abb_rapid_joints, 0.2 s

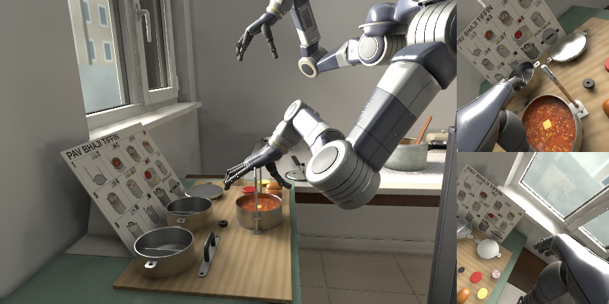R joints 53 88 -37 105 71 -115 35, 450 -273 470, 0 0 -100, 100 0 0, 96, tips 15 -12 123, 21 106 124, 4 106 125, -13 107 122, -28 104 102. L joints 21 42 -90 101 5 -90 76, 434 -2 100, 1 1 -100, -100 -3 -1, 96, tips 15 37 106, 21 -130 107, 4 -131 108, -13 -131 104, -31 -125 83. Torso joints 633. Base. Camera 354 830 429, 18 -95 -25, -98 -18 -5
T_ROB_R: MoveAbsJ [53.4,87.6,-36.5,104.7,71.2,-115.4,35.4], vmax, fine, tool0;
T_ROB_R: g_MoveTo 96.0;
T_ROB_R: Set_thumb [14.9,-12.0,123.1];
T_ROB_R: Set_index [21.1,105.6,124.2];
T_ROB_R: Set_middle [3.9,106.2,125.3];
T_ROB_R: Set_ring [-12.6,106.7,121.6];
T_ROB_R: Set_little [-28.2,104.4,102.2];
T_ROB_L: MoveAbsJ [20.6,42.0,-90.1,100.8,5.4,-89.7,76.1], vmax, fine, tool0;
T_ROB_L: g_MoveTo 96.0;
T_ROB_L: Set_thumb [15.1,36.9,106.0];
T_ROB_L: Set_index [21.3,-129.9,107.0];
T_ROB_L: Set_middle [4.0,-130.8,108.3];
T_ROB_L: Set_ring [-12.8,-130.9,104.2];
T_ROB_L: Set_little [-30.8,-125.1,83.3];
Set_torso [633.0];
Set_base [0.0,0.0,0.0];

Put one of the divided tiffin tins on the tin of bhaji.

T_ROB_R: MoveAbsJ [53.3,87.8,-36.5,104.6,71.2,-115.5,35.4], vmax, fine, tool0;
T_ROB_L: MoveAbsJ [20.6,46.9,-84.4,105.9,11.5,-95.1,71.9], vmax, fine, tool0;
T_ROB_L: Set_thumb [15.2,36.9,106.1];
T_ROB_L: Set_middle [4.1,-130.2,107.9];
T_ROB_L: Set_ring [-12.9,-131.0,104.2];
T_ROB_L: Set_little [-30.3,-124.8,83.2];
